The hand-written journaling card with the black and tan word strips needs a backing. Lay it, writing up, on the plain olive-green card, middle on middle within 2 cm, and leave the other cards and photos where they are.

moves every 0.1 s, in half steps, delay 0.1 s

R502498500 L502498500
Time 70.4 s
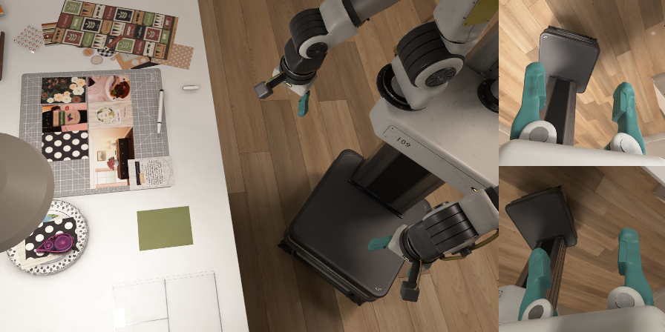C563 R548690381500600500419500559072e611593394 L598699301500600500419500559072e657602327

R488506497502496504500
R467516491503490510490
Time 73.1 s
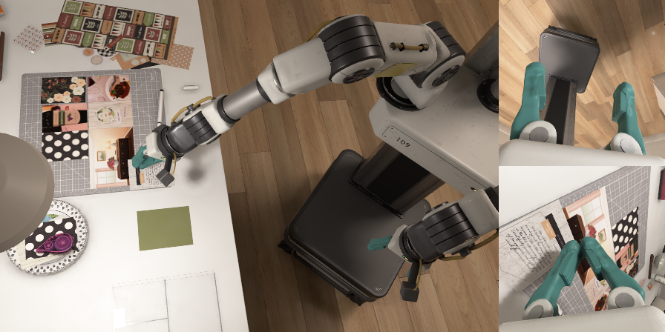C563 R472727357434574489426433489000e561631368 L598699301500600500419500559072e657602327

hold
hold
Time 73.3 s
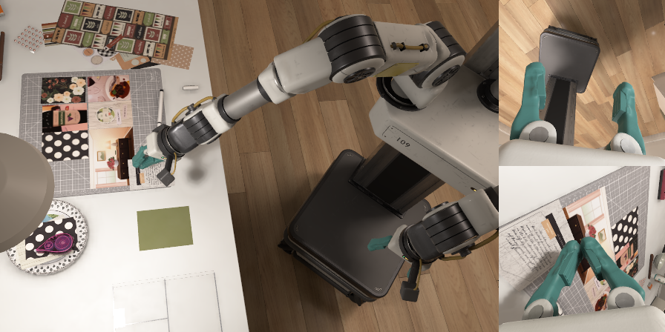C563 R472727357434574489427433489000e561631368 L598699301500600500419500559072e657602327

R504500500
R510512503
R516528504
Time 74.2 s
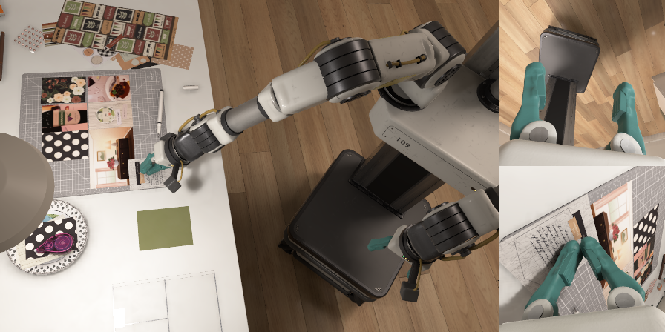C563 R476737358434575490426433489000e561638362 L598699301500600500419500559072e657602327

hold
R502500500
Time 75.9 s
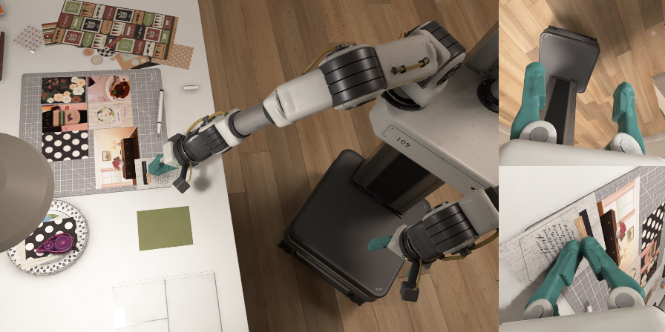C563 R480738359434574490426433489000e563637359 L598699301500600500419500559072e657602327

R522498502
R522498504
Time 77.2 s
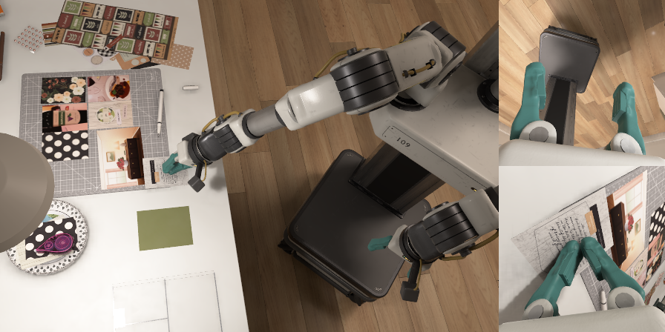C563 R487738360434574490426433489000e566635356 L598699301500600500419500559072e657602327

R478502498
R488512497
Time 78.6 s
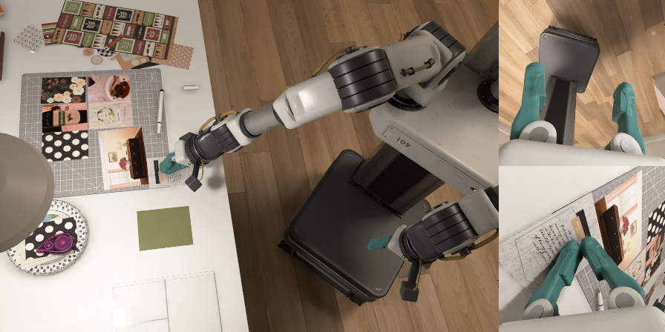C563 R488737360434574490426433489000e567634356 L598699301500600500419500559072e657602327

R552500507
R540512506
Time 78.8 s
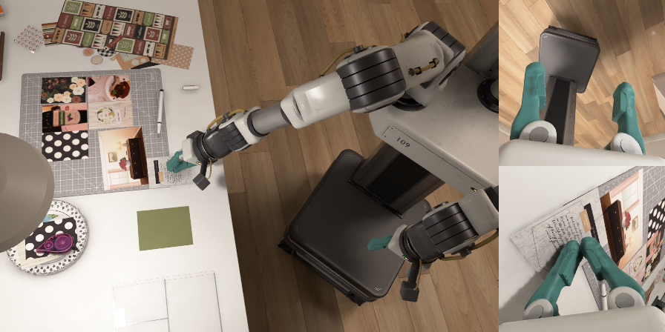C563 R493736361434574490426433489000e569632354 L598699301500600500419500559072e657602327

R522516504
R510512503
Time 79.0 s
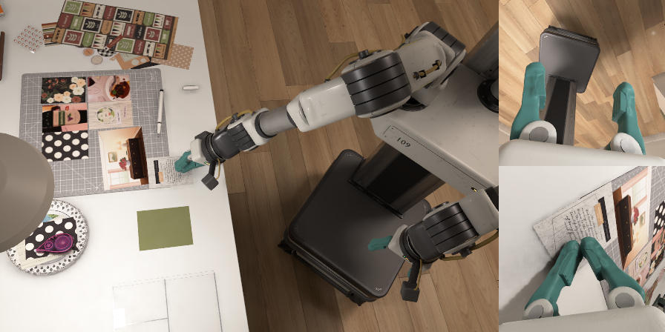C563 R495738361434574491426433489000e570633353 L598699301500600500419500559072e657602327

R508504501
R514502501
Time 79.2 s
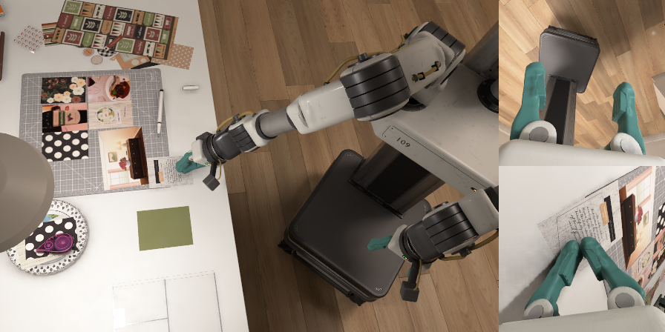C563 R496739361434574490427433489000e570634352 L598699301500600500419500559072e657602327

R524502504
R536502505
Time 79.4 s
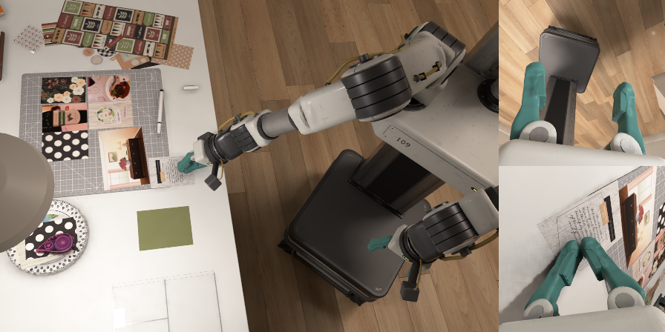C563 R497739361434574490427433489000e570634352 L598699301500600500419500559072e657602327

R546502506
R554502507
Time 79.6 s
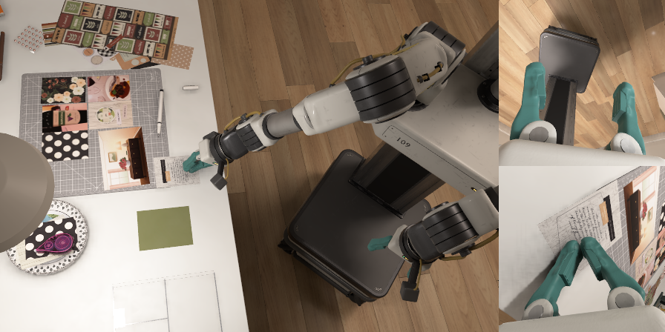C563 R501739362434574490427433489000e571633351 L598699301500600500419500559072e657602327

R556502507
R558502508
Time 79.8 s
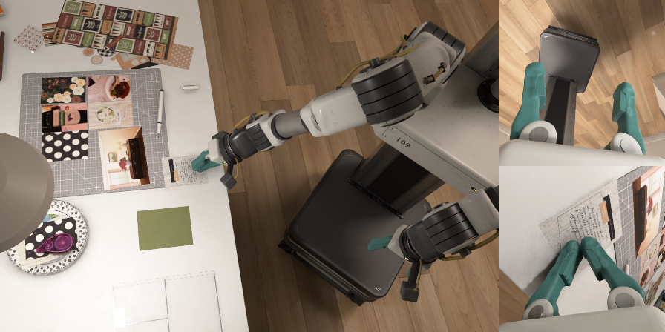C563 R507739363433574490427433489000e575632349 L598699301500600500419500559072e657602327

R554502507
R538502506
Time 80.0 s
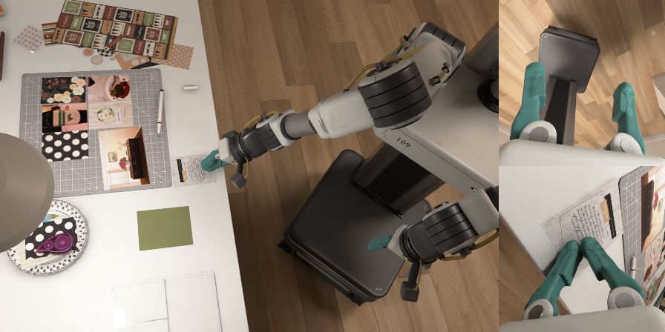C563 R512739364434574490427433489000e577631347 L598699301500600500419500559072e657602327

hold
hold
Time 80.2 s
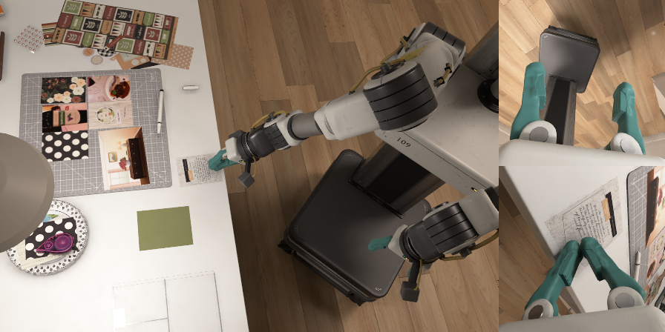C563 R514739364434574490427433489000e578631347 L598699301500600500419500559072e657602327

hold
R490492499
R476482496
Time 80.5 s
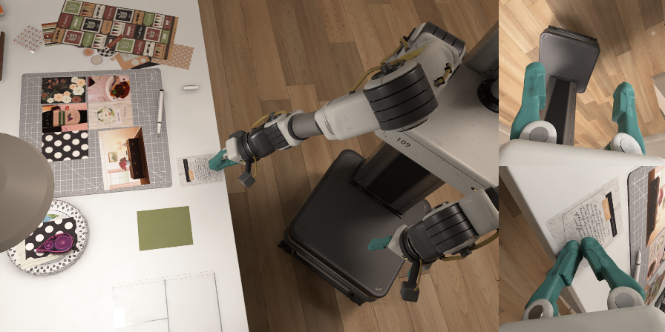C563 R514739364434574490427433489000e578631347 L598699301500600500419500559072e657602327

R458484494
R450496493
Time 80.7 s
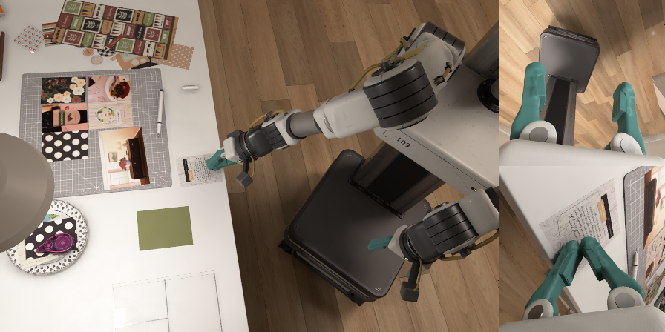C563 R512737364434574491426433489000e577630348 L598699301500600500419500559072e657602327

R460508494
R482514496
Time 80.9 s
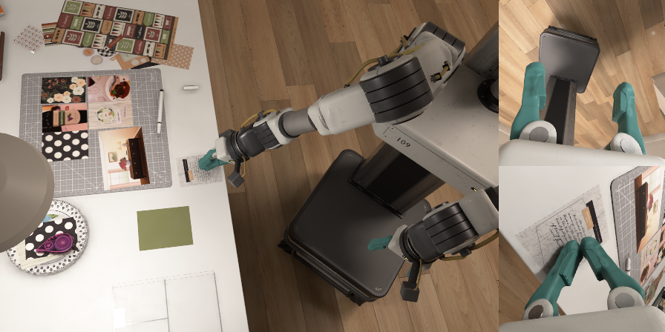C563 R507737363434574490426433489000e575630349 L598699301500600500419500559072e657602327

R516508502
R544502506
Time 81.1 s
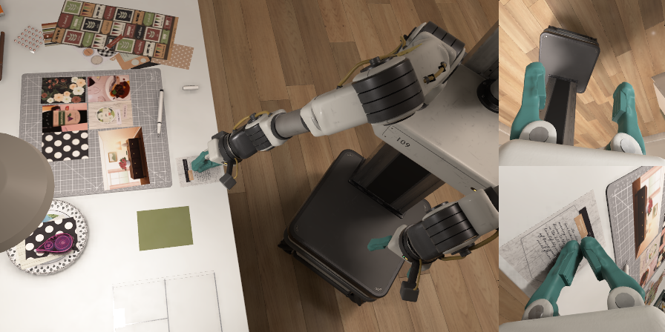C563 R504739362434574490426433489000e574632349 L598699301500600500419500559072e657602327

R560502508
R562500508500500502500
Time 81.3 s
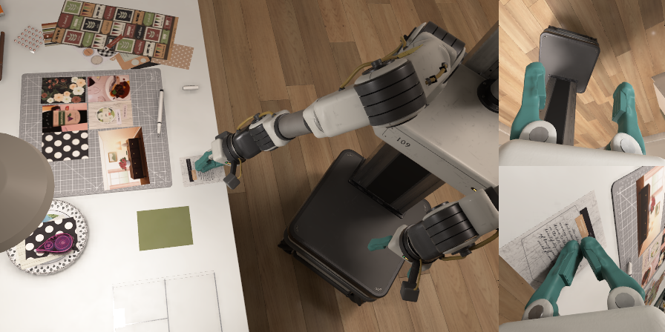C563 R509739363434574490427433489000e576631347 L598699301500600500419500559072e657602327

R558492508497500512500e526504476
R554482507496498526500e533514467
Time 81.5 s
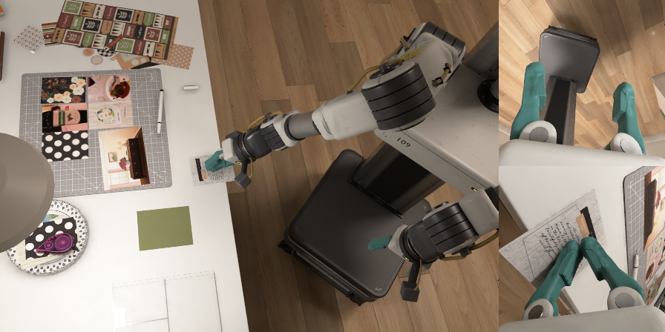C563 R515739364433573490428432489000e579631345 L598699301500600500419500559072e657602327

R555482509495498534500
R557490510494498538516
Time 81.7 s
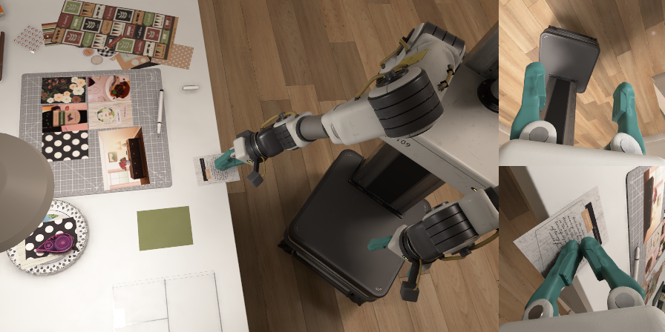C563 R520737364426566488435425490000e583634341 L598699301500600500419500559072e657602327

R555500509494498538500
R549508509496498538536
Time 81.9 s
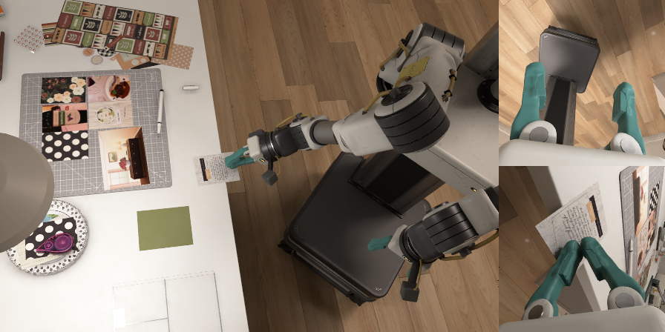C563 R524736365420559487442419492000e584637339 L598699301500600500419500559072e657602327

R539514510497500532500
R527516507498500526500
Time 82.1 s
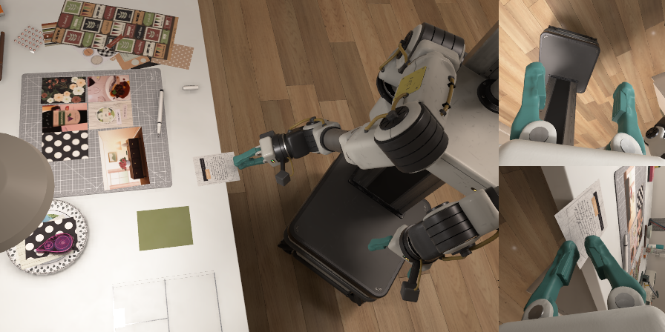C563 R530738366412546485455411493031e587649334 L598699301500600500419500559072e657602327

R516512504
R508504503499500506500
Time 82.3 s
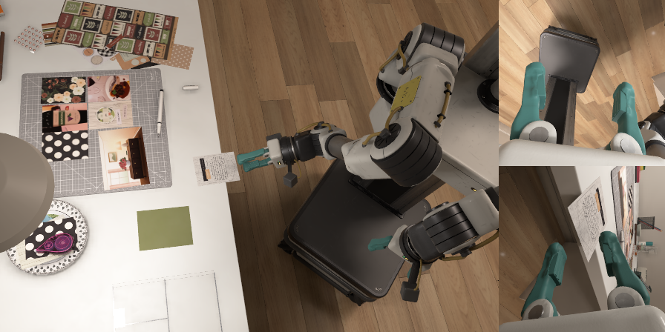C563 R532739367410540485461408494036e587652333 L598699301500600500419500559072e657602327

hold
hold
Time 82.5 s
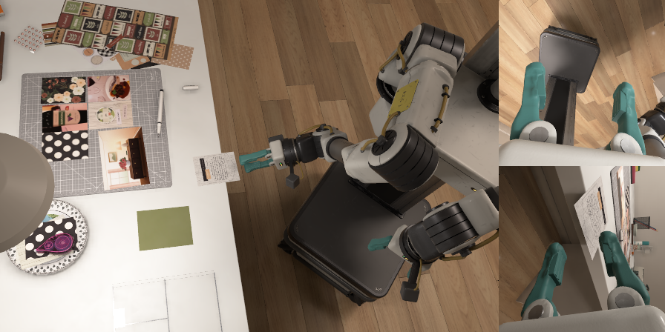C563 R533740367409538485463407494036e588654333 L598699301500600500419500559072e657602327

hold
R490498497
R480498496
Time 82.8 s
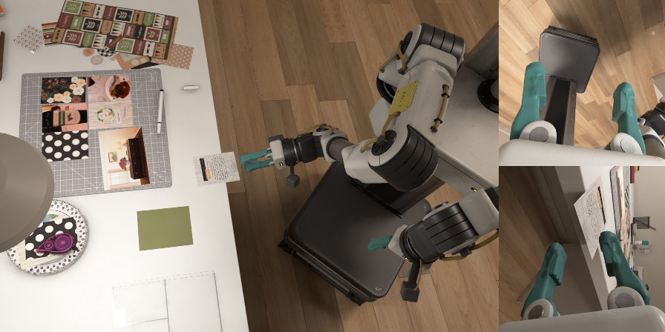C563 R533740367409538485463407494036e587654333 L598699301500600500419500559072e657602327

R472498495
R473496493
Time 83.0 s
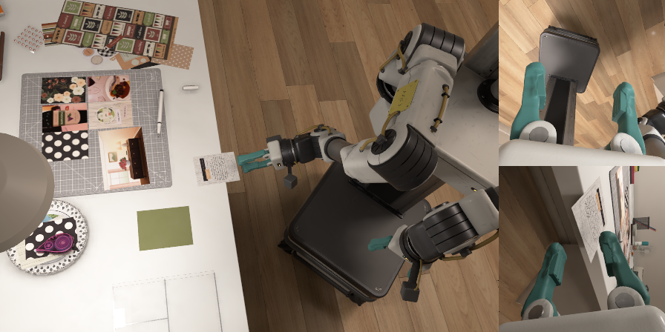C563 R530740366409538485463407494036e587654333 L598699301500600500419500559072e657602327

R474496496
R480496496
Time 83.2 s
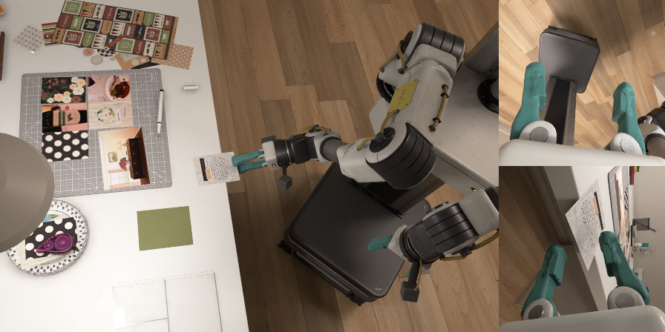C563 R527740365409538485463407494036e586653334 L598699301500600500419500559072e657602327

R488498499
hold
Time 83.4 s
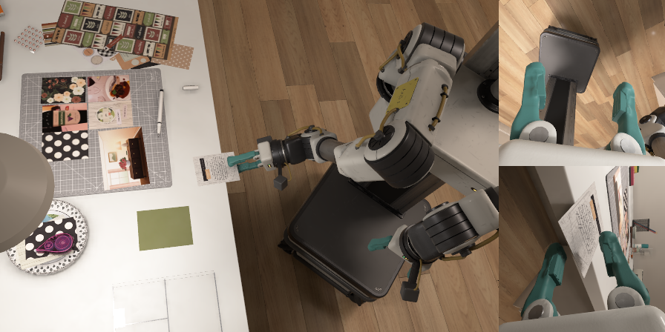C563 R525739365409538485463407494036e585653334 L598699301500600500419500559072e657602327

hold
R502498500500500500464
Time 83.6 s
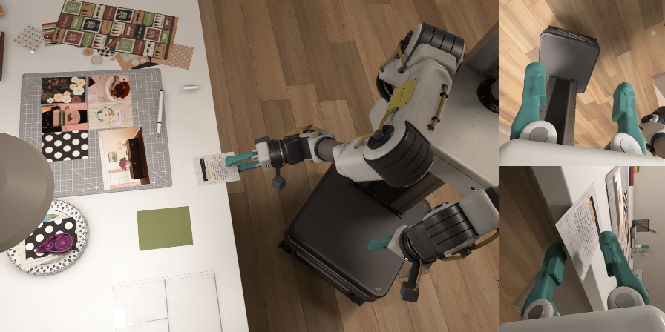C563 R525740365409538485463407494036e585653334 L598699301500600500419500559072e657602327

hold
hold
hold
